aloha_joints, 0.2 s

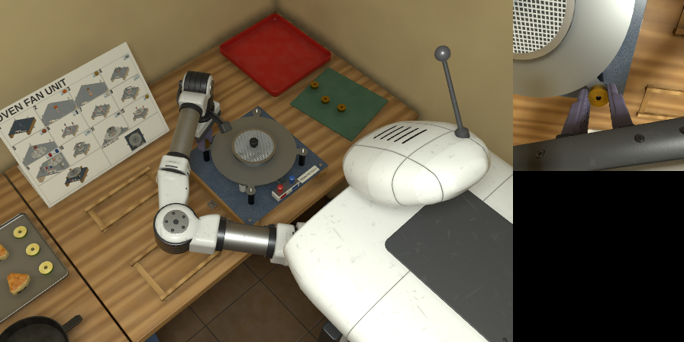R joints -52 97 80 102 81 98 107, 735 3 144, 0 0 -100, -36 93 0, 24. Torso joints 640. Base. Camera -26 486 1311, 42 -37 -83, -66 -75 0
[-0.908, 1.694, 1.397, 1.784, 1.413, 1.714, 1.875, 0.22, 0.640, 0.000, 0.000, 0.000]

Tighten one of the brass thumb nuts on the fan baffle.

[-0.906, 1.669, 1.380, 1.785, 1.433, 1.736, 2.391, 0.00, 0.640, 0.000, 0.000, 0.000]
